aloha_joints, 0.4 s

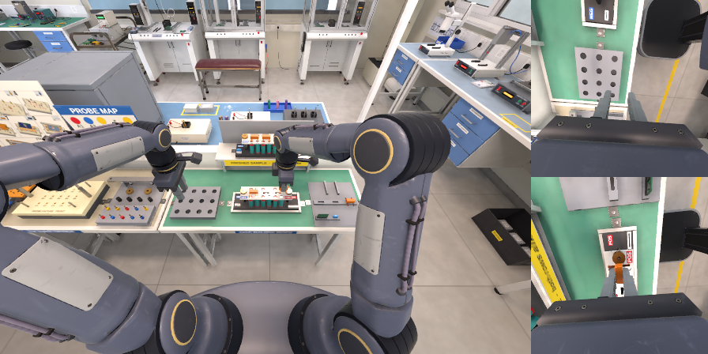R joints -30 41 -14 90 -12 57 -63, 487 -67 121, 0 0 -100, -100 1 0, 12. L joints 12 14 13 104 -25 65 102, 418 273 186, 0 0 -100, -100 0 0, 30. Torso joints 538. Base. Head 0 50. Camera 50 1 698, 64 0 -77, 0 -100 0
[0.208, 0.239, 0.219, 1.814, -0.444, 1.135, 1.772, 0.27, -0.530, 0.720, -0.243, 1.576, -0.208, 0.992, -1.102, 0.11, 0.538, 0.000, 0.000, 0.000, -0.001, 0.871]

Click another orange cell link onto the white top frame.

[0.208, 0.239, 0.219, 1.814, -0.444, 1.135, 1.772, 0.27, -0.614, 0.815, -0.208, 1.493, -0.191, 1.003, -0.991, 0.00, 0.538, 0.000, 0.000, 0.000, -0.002, 0.871]
